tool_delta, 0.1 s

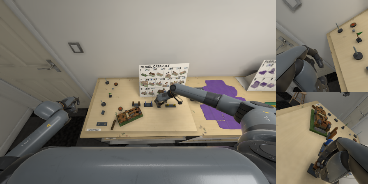R 189 717 362, -1 100 0, -100 -1 1, 13, tips 17 32 123, 25 61 124, 6 61 124, -13 41 58. L -422 590 271, 0 100 0, 27 0 -96, 10, tips 17 -28 108, 26 -65 109, 6 -44 75, -13 -40 66. Base. Head 0 56. Camera 773, 0 83 56, 100 0 0

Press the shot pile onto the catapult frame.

R501501479500500500487t502518494i499491497m500492496r500500500 L500500500500500500501t500501500i500500500m500500499r500500500 B500500500
